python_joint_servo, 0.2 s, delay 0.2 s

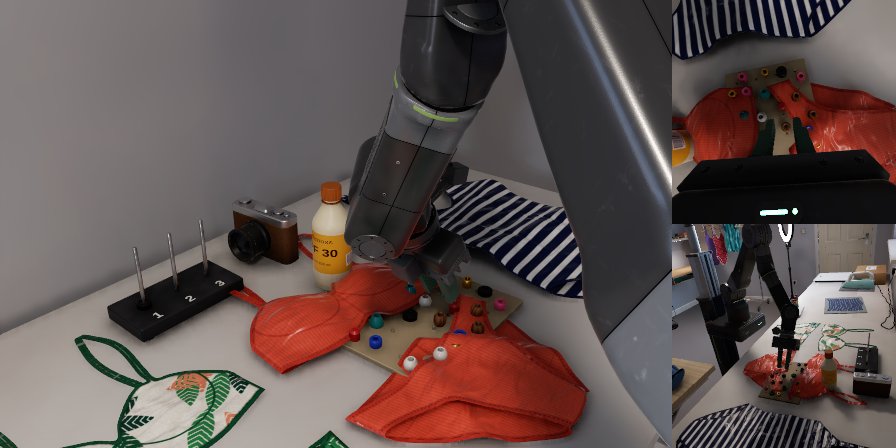R joints 15 55 94 -57 34 -61, 557 -282 69, 4 -50 -87, -100 -8 0, 25. Torso joints 457. Base. Camera 77 274 526, 70 -55 -45, -62 -78 -1
arm.servo_j([0.268, 0.953, 1.639, -1.001, 0.592, -1.058])
arm.gripper.move(0.025)
torso.move(0.457)
base.move(0.000, 0.000, 0.000)

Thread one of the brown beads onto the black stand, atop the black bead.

arm.servo_j([0.277, 0.968, 1.639, -1.017, 0.583, -1.041])
base.move(0.000, 0.000, -0.001)
